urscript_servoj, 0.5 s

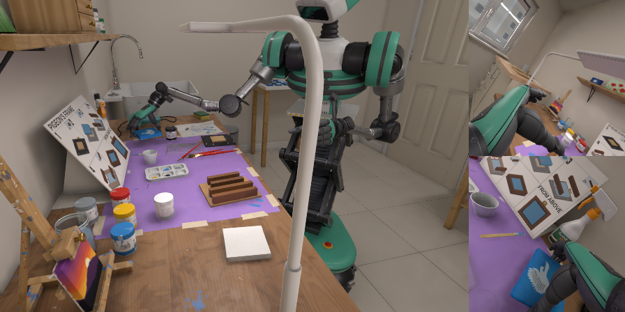R joints 42 22 70 75 7 -81 -54, 410 -693 799, 5 -3 -100, 94 -35 6, 96, tips 17 -24 117, 21 113 120, 4 91 125, -12 91 122, -28 111 97. L joints -11 10 -21 131 -36 -15 105, 475 43 963, 65 -75 -12, -74 -58 -35, 96, tips 15 12 123, 21 -106 124, 4 -106 125, -13 -107 122, -28 -104 102. Torso joints 224. Base. Camera 1245 266 1223, -79 -46 -41, -50 86 1
servoj([0.7376, 0.3761, 1.2136, 1.3011, 0.1263, -1.4079, -0.9431]) # right
rq_move(0) # right
set_thumb([0.017, -0.024, 0.117]) # right
set_index([0.021, 0.113, 0.120]) # right
set_middle([0.004, 0.091, 0.125]) # right
set_ring([-0.012, 0.091, 0.122]) # right
set_little([-0.028, 0.111, 0.097]) # right
servoj([-0.1930, 0.1813, -0.3661, 2.2787, -0.6204, -0.2598, 1.8321]) # left
rq_move(0) # left
set_thumb([0.015, 0.012, 0.123]) # left
set_index([0.021, -0.106, 0.124]) # left
set_middle([0.004, -0.106, 0.125]) # left
set_ring([-0.013, -0.107, 0.122]) # left
set_little([-0.028, -0.104, 0.102]) # left
set_torso([0.224])
set_base([0.000, 0.000, 0.0000])

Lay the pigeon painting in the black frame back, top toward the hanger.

servoj([0.7928, 0.2508, 1.1683, 1.6906, -0.2039, -1.5047, -0.5260]) # right
rq_move(1) # right
set_thumb([0.015, -0.020, 0.119]) # right
set_middle([0.004, 0.084, 0.124]) # right
set_ring([-0.012, 0.087, 0.122]) # right
servoj([-0.1937, 0.1799, -0.3657, 2.2761, -0.6213, -0.2579, 1.8324]) # left
